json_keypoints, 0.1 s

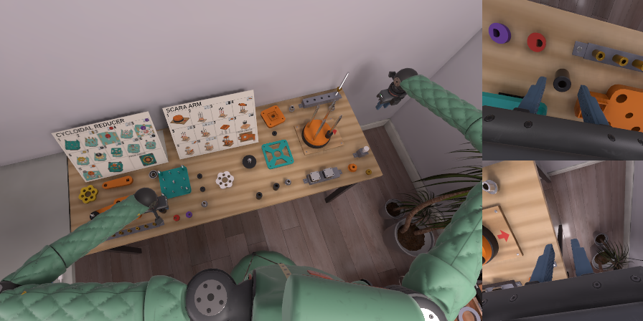R 935 -436 181, 1 0 -100, 33 -94 1, 28. L 375 575 60, 0 0 -100, -33 94 0, 52. Base. Camera 170 178 1329, 35 3 -94, 8 -100 0
{"right": {"points": [934.5, -435.7, 301.5, 927.3, -413.7, 181.3, 943.2, -458.7, 181.6]}, "left": {"points": [375.6, 575.4, 180.1, 363.3, 609.0, 60.1, 387.1, 541.4, 60.1]}, "base": [0.0, 0.0, 0.000]}

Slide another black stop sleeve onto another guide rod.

{"right": {"points": [935.1, -435.5, 300.8, 927.9, -413.5, 180.7, 943.8, -458.5, 180.9]}, "left": {"points": [376.1, 574.4, 159.1, 363.7, 608.0, 39.1, 387.6, 540.4, 39.2]}, "base": [0.0, 0.0, 0.001]}
